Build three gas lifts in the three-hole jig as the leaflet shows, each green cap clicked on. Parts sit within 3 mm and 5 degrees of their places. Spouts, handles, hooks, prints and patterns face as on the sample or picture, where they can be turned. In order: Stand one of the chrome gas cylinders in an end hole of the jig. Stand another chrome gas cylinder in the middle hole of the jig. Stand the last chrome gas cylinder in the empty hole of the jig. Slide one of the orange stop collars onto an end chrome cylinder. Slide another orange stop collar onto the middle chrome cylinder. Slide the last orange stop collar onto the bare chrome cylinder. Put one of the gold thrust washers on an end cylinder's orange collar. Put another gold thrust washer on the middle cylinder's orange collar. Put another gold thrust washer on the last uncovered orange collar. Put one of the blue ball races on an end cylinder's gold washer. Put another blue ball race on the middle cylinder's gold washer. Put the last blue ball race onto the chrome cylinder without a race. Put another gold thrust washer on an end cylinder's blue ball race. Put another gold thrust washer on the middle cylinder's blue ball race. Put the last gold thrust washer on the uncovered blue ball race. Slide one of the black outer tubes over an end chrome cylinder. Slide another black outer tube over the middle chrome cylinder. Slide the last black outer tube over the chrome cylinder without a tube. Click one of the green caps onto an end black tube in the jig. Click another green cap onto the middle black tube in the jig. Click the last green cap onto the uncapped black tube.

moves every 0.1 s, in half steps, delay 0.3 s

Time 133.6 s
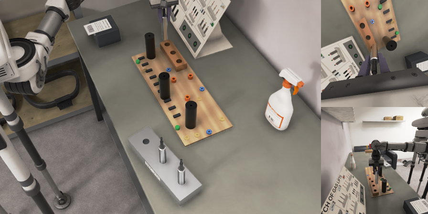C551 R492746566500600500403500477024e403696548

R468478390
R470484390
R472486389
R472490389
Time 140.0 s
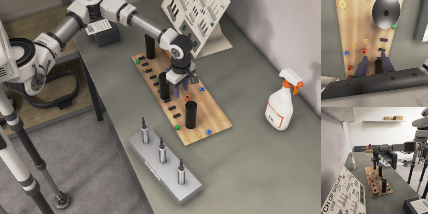C551 R510778496499600500432500427039e431704537

R505524503
hold
hold
hold
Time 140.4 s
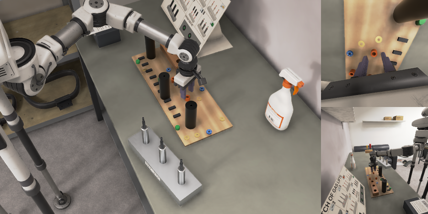C551 R514790503500600500435500424039e432710536

hold
R500514500500500500494
R500526500
R500530500
R500524500
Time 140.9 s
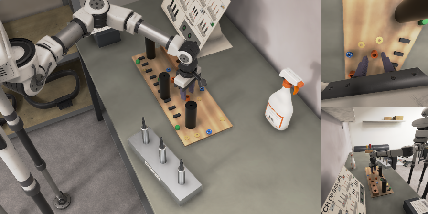C551 R514791503500600500435500424039e433710536

R500514500
hold
hold
hold
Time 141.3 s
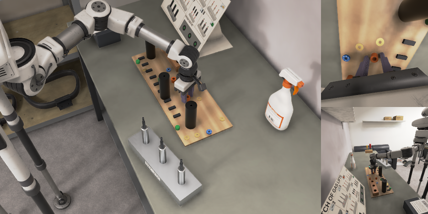C551 R514796503500600500435500424033e433713536

hold
hold
R500500500500500500468
hold
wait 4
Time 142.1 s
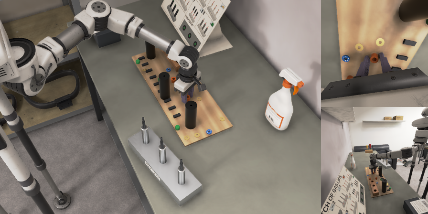C551 R514796503500600500435500424021e433713536

R500490498
R500472498
R501448494
R499422486
R496406472
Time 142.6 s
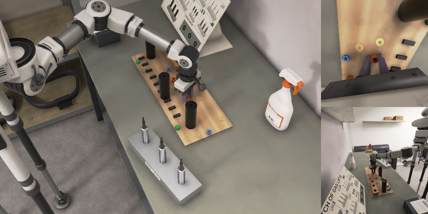C551 R514793502500600500435500424021e433711536

R495404456
R495412440
R492422426e518464480
R490432416500500502500
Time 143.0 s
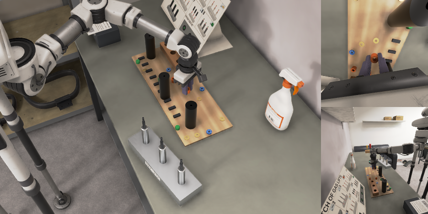C551 R514777498501600500435500424021e432704536

R490442408
R491452402
R488460398500500500500
R488462398
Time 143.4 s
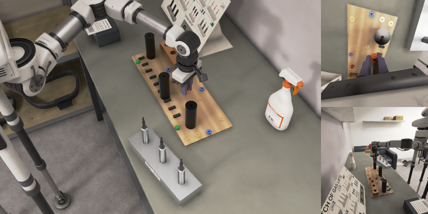C551 R512760479500600500435500424020e437694530

R490464396
R490466396
R488466396
R490466396
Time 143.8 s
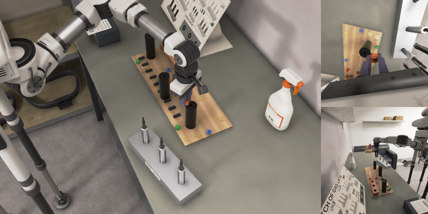C551 R510751457500600500435500424020e445688521

R490468396
R490470396
R489472394
R487478394
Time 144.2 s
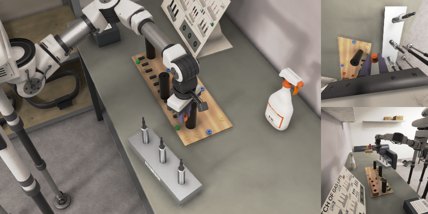C551 R507744434500600500435500424020e453684508

R488488398
R492502418
R495518450
R497522478
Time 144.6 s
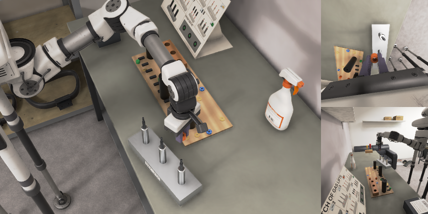C551 R504739412500600500435500424020e461682491

hold
R500504500
hold
hold
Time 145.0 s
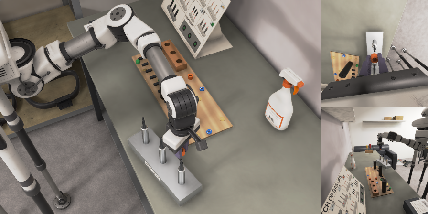C551 R504743405500600500435500424020e463683486

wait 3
R500518500
R500536498
R500548498
R500550498
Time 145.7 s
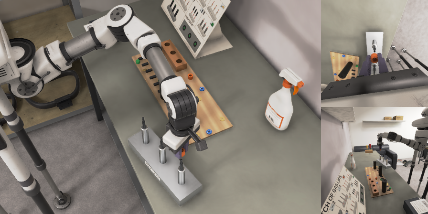C551 R504743405500600500435500424020e463683486

R500548500
R500546500
R500546500
R500544500
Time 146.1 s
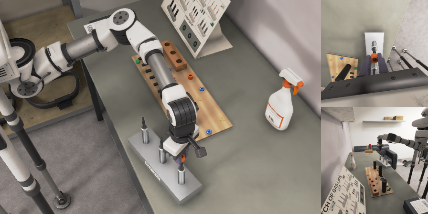C551 R504753405500600500435500424020e465689486

R500534500
R500522500
R500510500
hold
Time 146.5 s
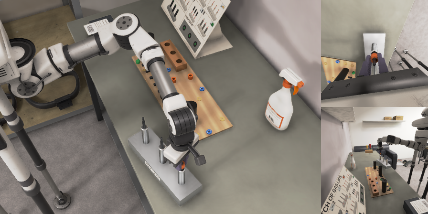C551 R504763405500600500435500424020e466693486

hold
R500500500502500500513
hold
hold
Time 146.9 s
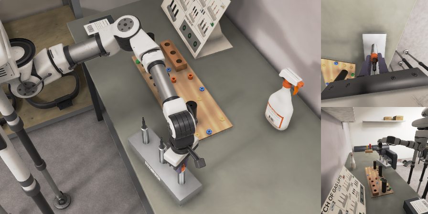C551 R504765405500600500435500424020e466693486

hold
hold
hold
R500492500
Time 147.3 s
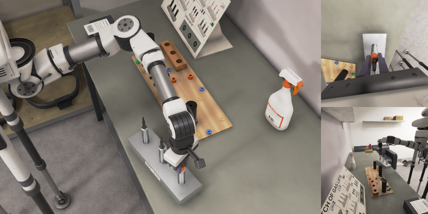C551 R504765405500600501435500424033e466693486

R500474500
R500448502
R500424502
R502420520
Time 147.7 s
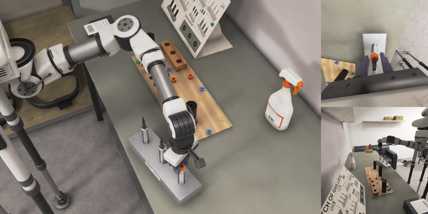C551 R504762405500600501435500424033e466692486

R506434546
R508458574
R511484596
R512506604
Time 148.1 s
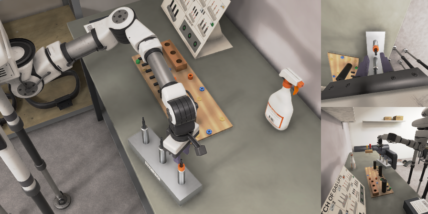C551 R504747409500600500435500424033e462685490

R513520606
R512526604
R512530604500500500500
R512532604
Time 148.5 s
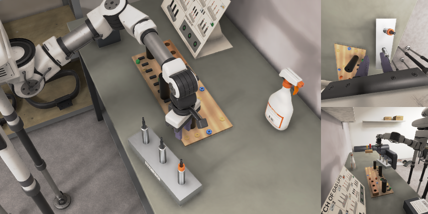C551 R507746428500600500435500424033e457684501

R512532604
R512530604
R512530602
R512532602
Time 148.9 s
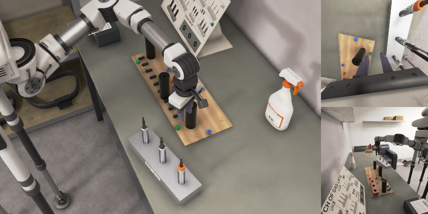C551 R510753453500600500435500424033e447688519

R512532604500500500500
R512532602
R514532601
R514534601
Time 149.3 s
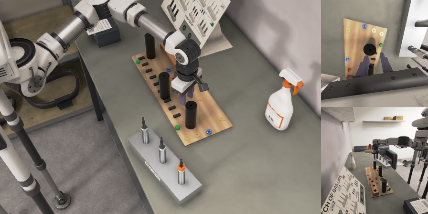C551 R512760475500600500435500424033e439693528

R512536602
R512536602
R512540600
R513542597
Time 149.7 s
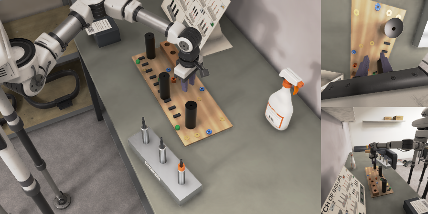C551 R515767497500600500435500424033e432698534

R513546597
R512550592
R510556582
R507556562
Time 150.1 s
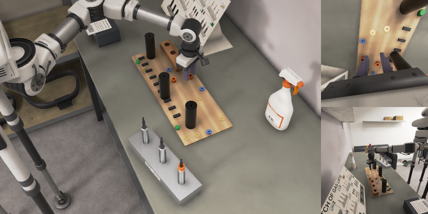C551 R517775516500600500435500424033e430702537

R505548534
R503532514
R501514504
hold
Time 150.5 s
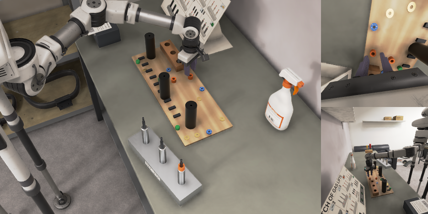C551 R519788532500600500435500424033e430711538

R500500498
hold
hold
hold
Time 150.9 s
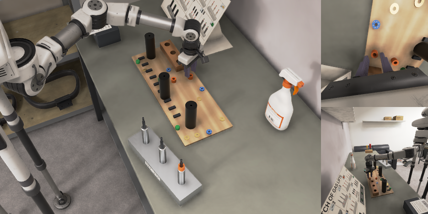C551 R519790532500600500435501424033e430712538

R502514500
R502528498
R502532498
R500524500
R500514500
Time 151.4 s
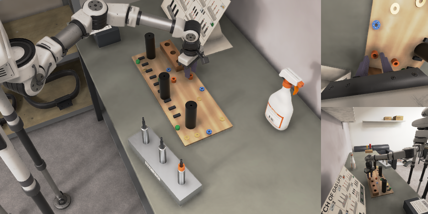C551 R519793532500600500435500424033e431714537

hold
R500500500
hold
hold
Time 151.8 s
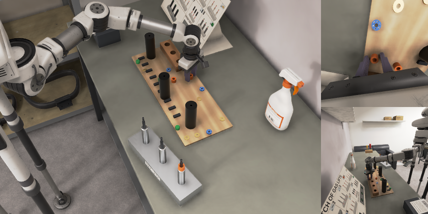C551 R519796532500600500435501424033e431716537

hold
R500500500498500500468
hold
R500500500500500500500
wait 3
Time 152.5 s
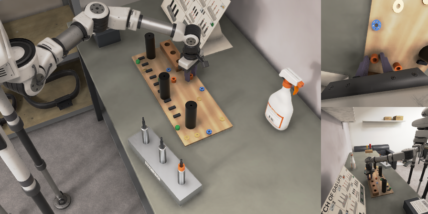C551 R519796532500600500435500424027e431716537

R500490498
R499474494
R493454477
R485438452
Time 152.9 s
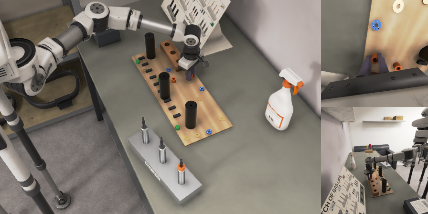C551 R519796532500600500435500424020e431716537

R479430431
R476432417
R474438409
R473444406
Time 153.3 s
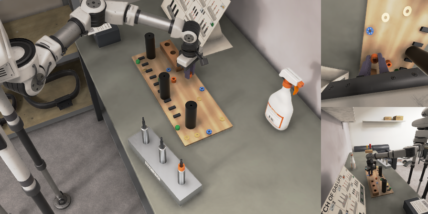C551 R517785525501600500435501424020e429710538

R471446404
R471448404
R473450404
R472452402e519474482
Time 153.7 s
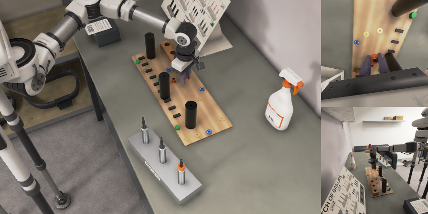C551 R511770503501600500435501424020e428699538

R472452402e522476479
R470454402
R470454402
R472456400
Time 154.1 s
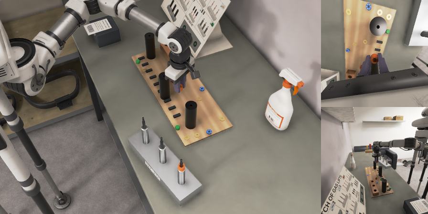C551 R505760482500600500435500424020e431692534

R472458400
R472458400
R472458400
R472462398e547502453
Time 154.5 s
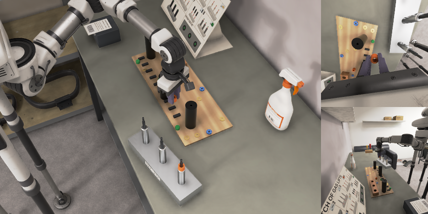C551 R499750460500600500435500424020e437686527

R472468400500500500500e551510450
R473476404e545496443
R476490419e534490450
R485510448
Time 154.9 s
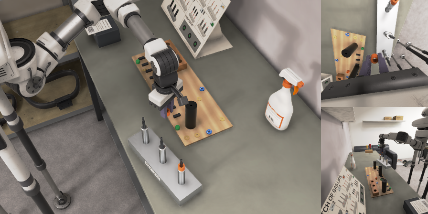C551 R493742439500600500435500424020e446684517

R493518475
R498512492
hold
hold
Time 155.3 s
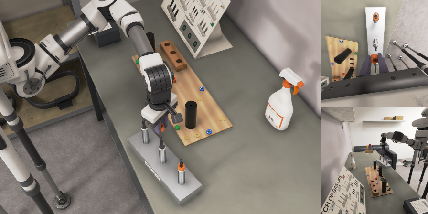C551 R489742427500600500435500424020e451683510

hold
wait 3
R500518498
R502538498
R502548498
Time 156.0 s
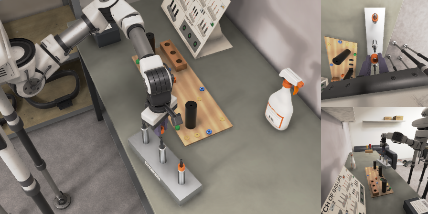C551 R489743426500600500435500424020e452683509

R500550498
R498548498
R500546500
R500544500
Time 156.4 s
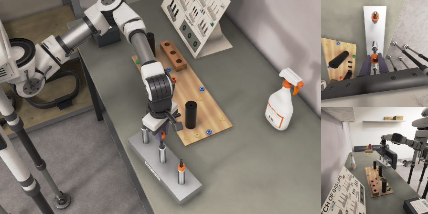C551 R489752426500600500435500424020e454687509

R500542500
R500534500
R500524500
hold
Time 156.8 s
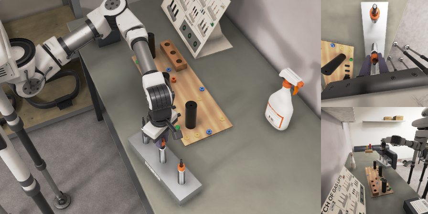C551 R489762426500600500435500424020e455692509

hold
R500502500500500500513
hold
hold
hold
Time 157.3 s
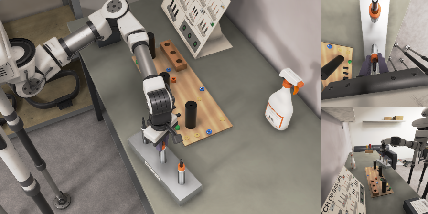C551 R489765426500600500435500424020e456693509

R500496500
R500482500
R500462502
R500436502
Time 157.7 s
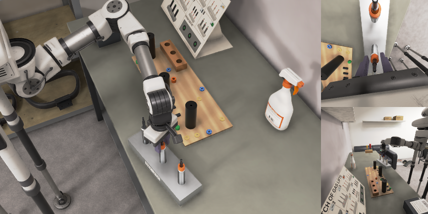C551 R489765426500600500435500424033e456693509

R503420505
R512430526
R523454550500502502500
R533482575500506502500
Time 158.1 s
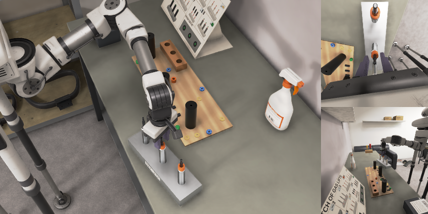C551 R489757426500600500435500424033e454689509

R538502592500510500500
R540514600500514500500
R538514600500514500500
R536514601502514500500
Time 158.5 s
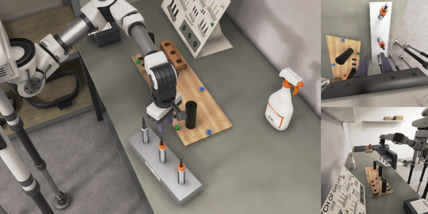C551 R494747438500600500433500426033e447687518

R534512601502514500500
R530512602500514500500
R527514605500514500500
R523514606500512500500
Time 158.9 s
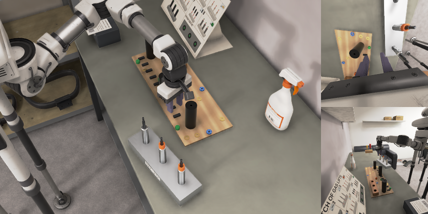C551 R502749457500600500426500433033e441690525

R521516604500512500500
R514520603500514500500
R508524605502514500500
R502530604502514500500
